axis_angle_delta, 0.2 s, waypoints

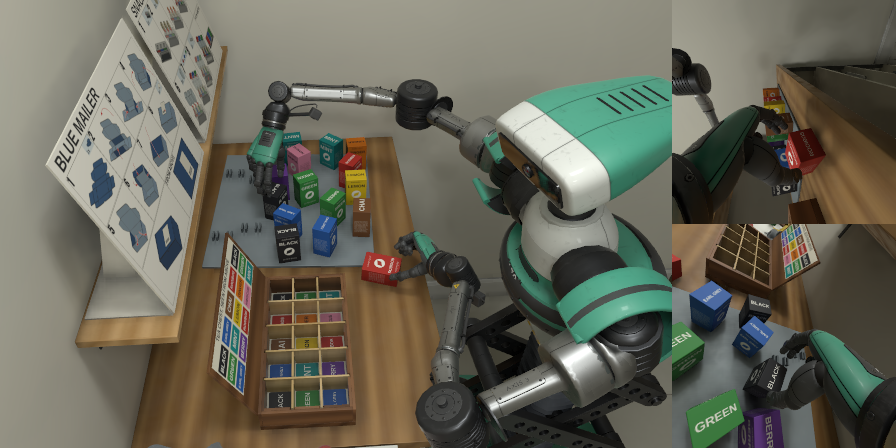R 570 -474 120, -1 0 -100, 50 86 0, 64, tips 15 7 125, 24 86 126, 6 87 125, -10 40 66, -22 39 60. L 304 -209 60, 69 -38 -62, 39 91 -12, 67, tips 15 -6 124, 23 -88 126, 6 -88 125, -10 -40 66, -21 -39 60. Base. Camera 571 683 1026, -10 -73 -68, -99 14 -1

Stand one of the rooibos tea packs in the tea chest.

right position: 0.0 0.0 0.0; thumb: 0.0 0.1 0.0; index: 0.0 -0.1 0.0; middle: 0.0 -0.1 0.0; ring: 0.0 0.0 0.0; little: 0.0 0.0 0.0
left position: 0.1 0.0 -1.4; rotation: 0.08 0.12 0.99 0.4; gripper: 6.7; thumb: 0.0 0.0 0.0; index: 0.0 0.0 0.0; middle: 0.0 0.0 0.0; ring: 0.0 0.0 0.0; little: 0.0 0.0 0.0
base: 0.0 0.0 0.0
